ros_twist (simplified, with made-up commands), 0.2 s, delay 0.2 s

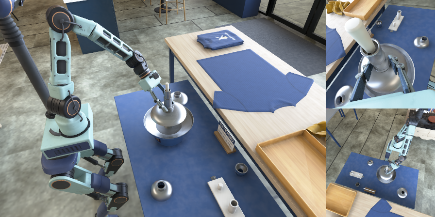R 504 -12 241, 44 -45 -78, -72 -70 0, 57. Base. Camera 305 -819 991, 16 71 -68, 97 -25 -4

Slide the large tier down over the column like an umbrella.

twist: {linear: {x: 0.000, y: -0.001, z: -0.045}, angular: {x: 0.00, y: 0.00, z: 0.00}}
gripper: {position: 0.052}
cmd_vel: {linear: {x: 0.000, y: 0.000}, angular: {z: 0.00}}
